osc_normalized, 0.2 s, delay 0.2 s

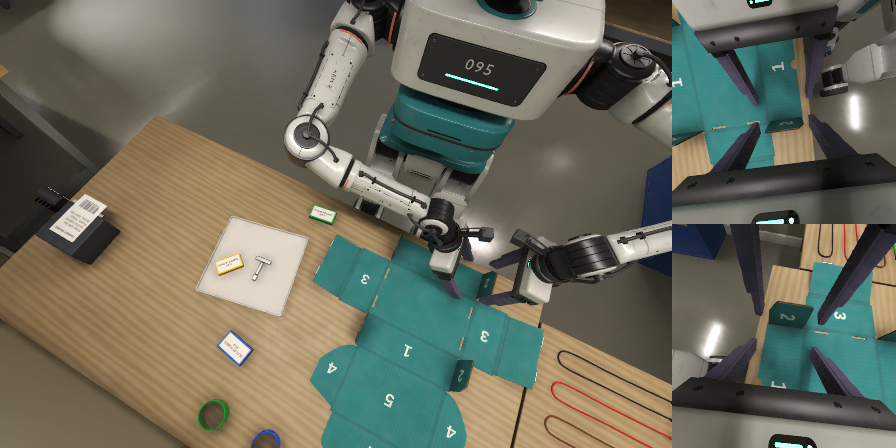R 370 176 23, 4 55 -84, 100 -7 -1, 100. L 376 234 62, -2 -17 -98, -100 7 0, 90. Base. Camera 708 -65 809, -40 -13 -91, -37 93 3

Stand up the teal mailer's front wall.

[-0.001, 0.001, -0.005, 0.000, 0.000, 0.000, -0.56, 0.081, -0.005, 0.050, 0.000, 0.000, 0.000, -0.40, 0.000, 0.000, 0.000]
